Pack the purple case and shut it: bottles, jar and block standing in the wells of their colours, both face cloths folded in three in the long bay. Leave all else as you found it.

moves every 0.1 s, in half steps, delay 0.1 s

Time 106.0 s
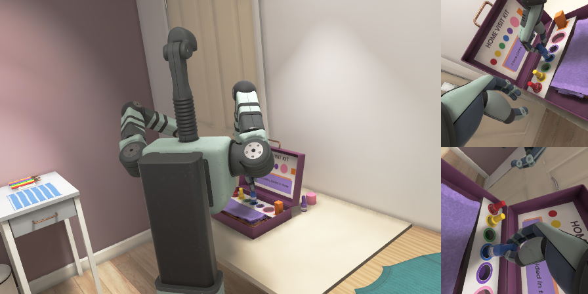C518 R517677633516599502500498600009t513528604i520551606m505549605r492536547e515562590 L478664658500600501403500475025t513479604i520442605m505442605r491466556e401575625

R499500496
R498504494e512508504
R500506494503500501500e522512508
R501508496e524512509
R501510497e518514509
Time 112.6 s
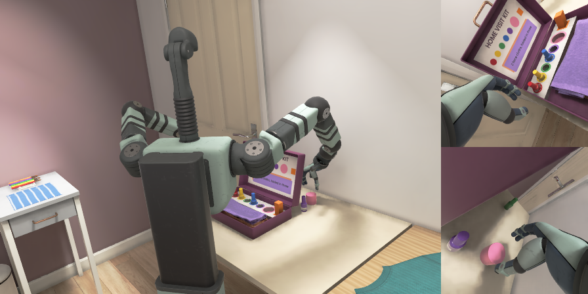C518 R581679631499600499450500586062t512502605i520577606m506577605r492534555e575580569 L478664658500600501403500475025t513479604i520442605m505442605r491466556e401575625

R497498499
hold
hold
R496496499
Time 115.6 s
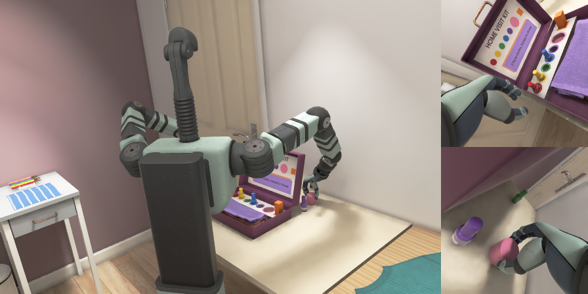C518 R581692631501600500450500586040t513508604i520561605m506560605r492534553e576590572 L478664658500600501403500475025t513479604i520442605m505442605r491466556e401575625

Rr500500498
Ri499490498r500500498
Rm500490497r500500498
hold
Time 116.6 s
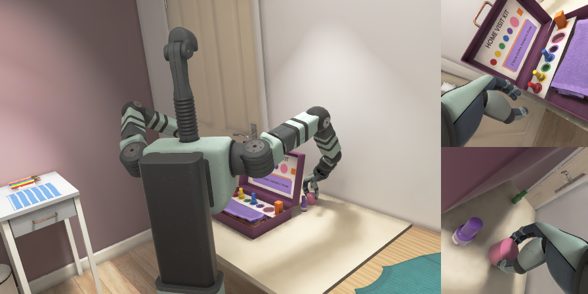C518 R581690631501600500450500586039t513508605i520560606m505559606r492534548e576587571 L478664658500600501403500475025t513479604i520442605m505442605r491466556e401575625

R499472484
R502470476r500501499
R505470465501498502500
R507468447503496501500
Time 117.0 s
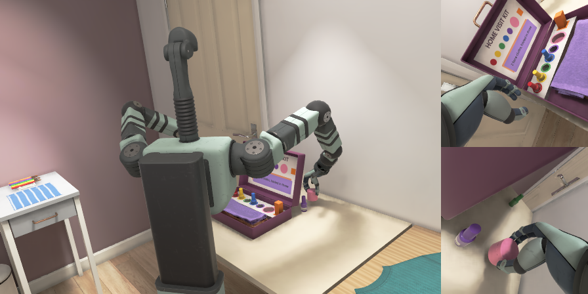C518 R582685628501600500450500586039t513508605i520560606m505559606r492535548e576583569 L478664658500600501403500475025t513479604i520442605m505442605r491466556e401575625

R506466430502494499500
R505464420500494500500e510460448
R500466420500494500500
R496472425500494500500
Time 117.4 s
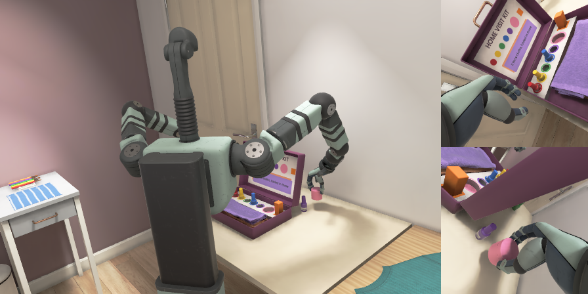C518 R584678615500600501447499585039t513508605i520560606m505559606r492536547e578575559 L478664658500600501403500475025t513479604i520442605m505442605r491466556e401575625

R488474434500494500500
R483476442500494500500
R479476450500494500500
R475478456
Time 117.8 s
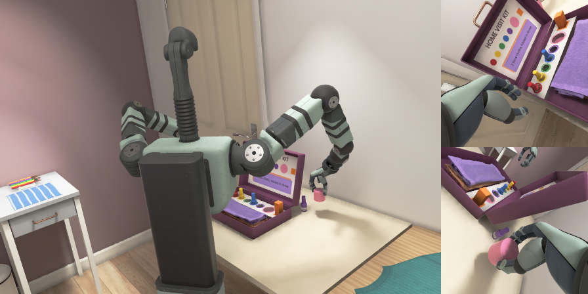C518 R582673600500600502443498582039t513508605i520560606m505559606r492536547e577567550 L478664658500600501403500475025t513479604i520442605m505442605r491466556e401575625

R472478461502496499500
R468480467
R466482474500496500500
R462482481
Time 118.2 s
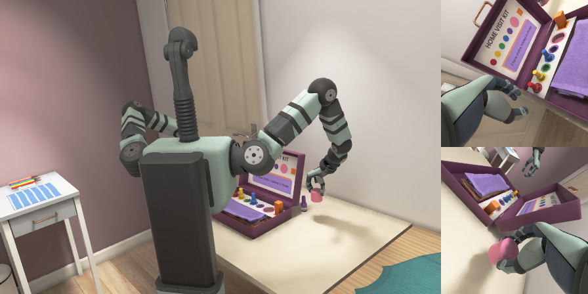C518 R577668592500600503441498581039t513508605i520560606m505559606r492536547e574561546 L478664658500600501403500475025t513479604i520442605m505442605r491466556e401575625

R460484488
R458486493
R457486498
R451486506503502501500
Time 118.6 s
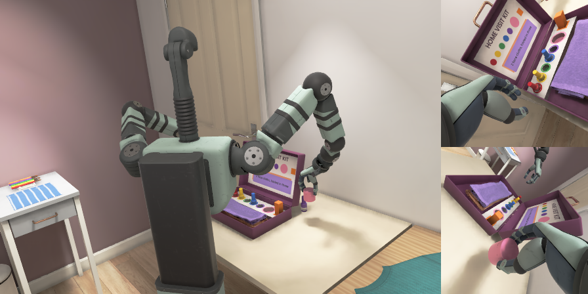C518 R567665589500600503440498580039t513508605i520560606m505559606r492536547e569555546 L478664658500600501403500475025t513479604i520442605m505442605r491466556e401575625

R449488513503506501500
R446492520502508499500
R440494529502510499500
R434498537500516500500
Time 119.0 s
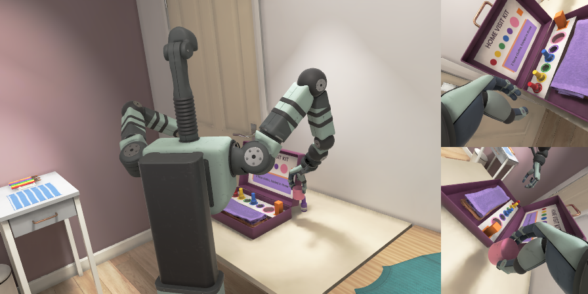C518 R558663592500600504443497582039t513508605i520560606m505559606r492536547e566553548 L478664658500600501403500475025t513479604i520442605m505442605r491466556e401575625

R434500543500520500500
R437504544503520501500
R443510543503520501500
R452514539502520499500
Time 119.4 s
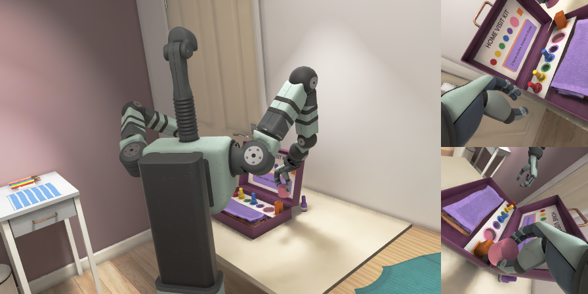C518 R543664602500600505456496590039t513508605i520560606m505559606r492536547e560552559 L478664658500600501403500475025t513479604i520442605m505442605r491466556e401575625

R459518535500518500500t499519498
R465522529500514500500
R472526524502512499500
R477528518502510499500
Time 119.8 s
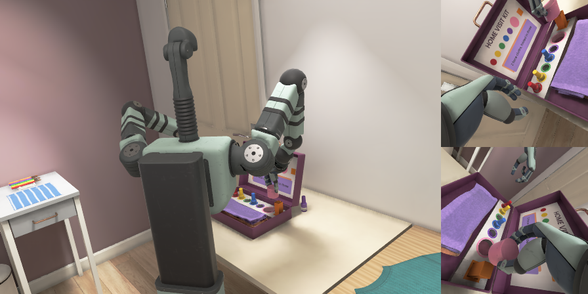C518 R536668609501600504466496594039t511508605i520560606m505559606r492536547e555555568 L478664658500600501403500475025t513479604i520442605m505442605r491466556e401575625

R482532515502510499500
R485536511500508500500t502519497m500490496
R488538508500504500500
R493536504
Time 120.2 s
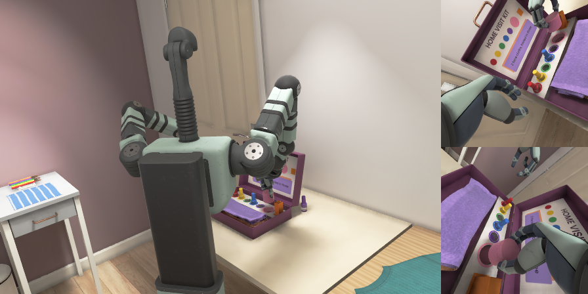C518 R531675613502600505473496596039t511508605i520560606m505559605r492536547e552561578 L478664658500600501403500475025t513479604i520442605m505442605r491466556e401575625

R498530501502502499500
R499518498
hold
hold
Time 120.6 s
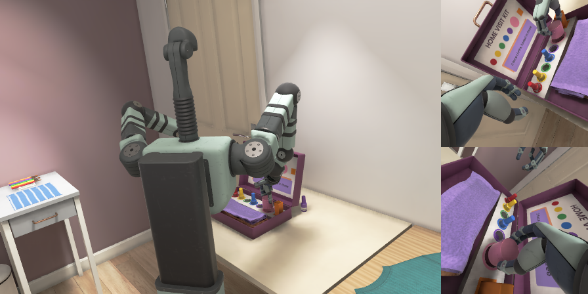C518 R530681614502600505475495597039t512508604i520560605m505559605r492536547e553568582 L478664658500600501403500475025t513479604i520442605m505442605r491466556e401575625

hold
hold
hold
R501498497t502519498
hold
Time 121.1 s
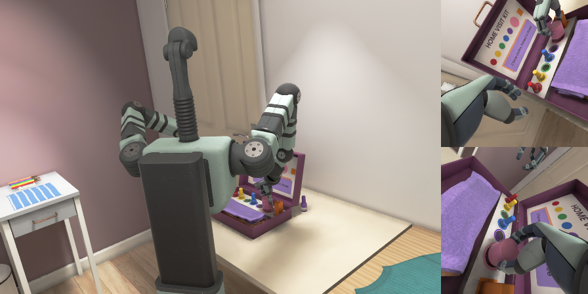C518 R531681614502600506474495597039t512507604i520560605m505559605r492536547e553568582 L478664658500600501403500475025t513479604i520442605m505442605r491466556e401575625

hold
hold
R501502496498500501500
R501506496497500503500
R501510496
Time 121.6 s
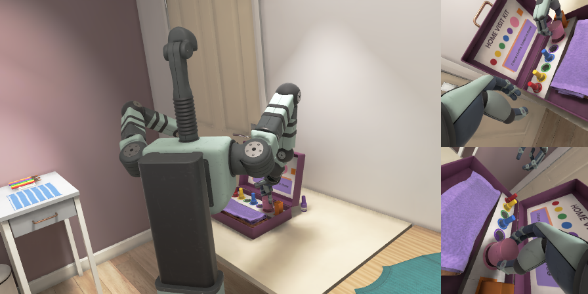C518 R531682614502600505474496597039t512507604i520560605m505559605r492536547e553568582 L478664658500600501403500475025t513479604i520442605m505442605r491466556e401575625

R501510497498500501500
R500508500
R501506504
R501504504
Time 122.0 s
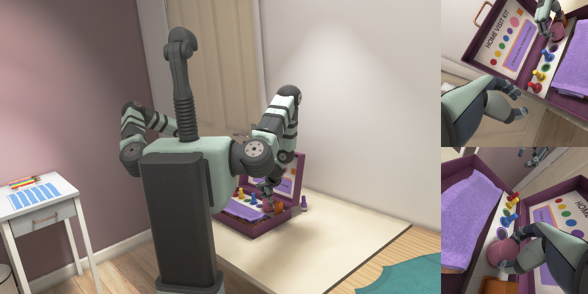C518 R531684613501600503474497597039t512507604i520560605m505559605r492536547e554570583 L478664658500600501403500475025t513479604i520442605m505442605r491466556e401575625

R501504502
R501506502
R503506501
R500506500
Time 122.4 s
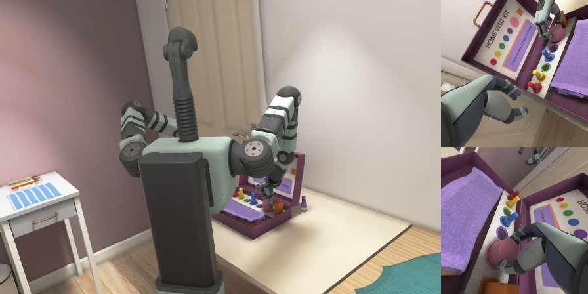C518 R531685614501600503474497597039t512507604i520560605m505559605r492536547e554571584 L478664658500600501403500475025t513479604i520442605m505442605r491466556e401575625

R499508498
R499508496
R499508496
R499508496
